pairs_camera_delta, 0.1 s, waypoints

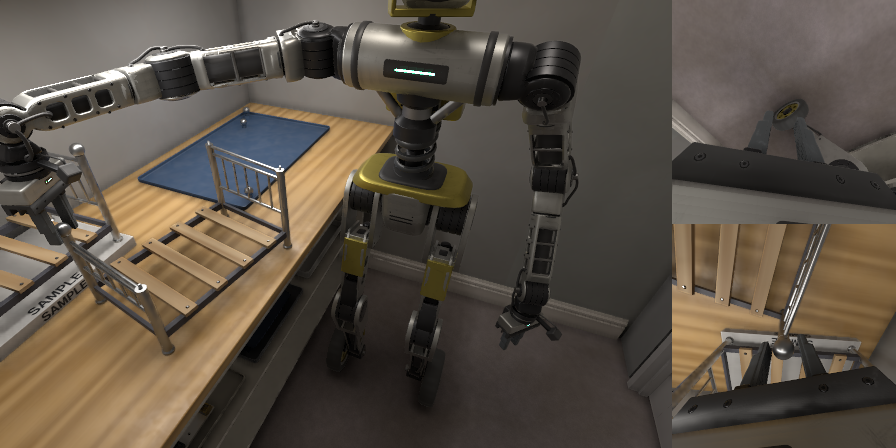R -499 12 692, -1 79 61, -2 61 -79, 37. L 488 333 1068, 0 79 61, -93 23 -30, 30. Base. Camera 1430, 0 -79 -62

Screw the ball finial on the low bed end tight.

R: position x=+0 y=+0 z=+1 rotation rx=+0.0 ry=-12.3 rz=-9.5 | L: position x=+0 y=+0 z=+0 rotation rx=+0.1 ry=+0.5 rz=+0.4 | base forward=+0 left=+0 turn_left=+0.0
